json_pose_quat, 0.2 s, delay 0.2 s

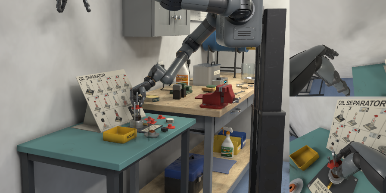R 544 -38 118, -2 60 -80, 99 -11 -10, 4, tips 16 32 123, 25 60 125, 6 44 69, -13 40 61. L 798 216 580, 0 2 -100, -100 -1 0, 96, tips 17 13 122, 29 -106 123, 6 -107 125, -18 -107 121. Base. Camera 446 1897 502, 3 -98 -17, -100 -3 0
{"right": {"position": [0.544, -0.038, 0.118], "rotation": [0.246, -0.718, -0.619, -0.201], "gripper": 0.004, "thumb": [0.016, 0.032, 0.123], "index": [0.025, 0.060, 0.125], "middle": [0.006, 0.044, 0.069], "ring": [-0.013, 0.040, 0.061]}, "left": {"position": [0.798, 0.216, 0.580], "rotation": [0.004, -0.712, 0.703, 0.007], "gripper": 0.096, "thumb": [0.017, 0.013, 0.122], "index": [0.029, -0.106, 0.123], "middle": [0.006, -0.107, 0.125], "ring": [-0.018, -0.107, 0.121]}, "base": [0.000, 0.000, 0.000]}

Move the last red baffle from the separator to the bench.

{"right": {"position": [0.543, -0.038, 0.190], "rotation": [0.247, -0.717, -0.621, -0.200], "gripper": 0.000, "thumb": [0.018, 0.044, 0.119], "index": [0.024, 0.046, 0.120], "middle": [0.006, 0.044, 0.065], "ring": [-0.013, 0.041, 0.057]}, "left": {"position": [0.798, 0.216, 0.581], "rotation": [0.004, -0.711, 0.703, 0.007]}}
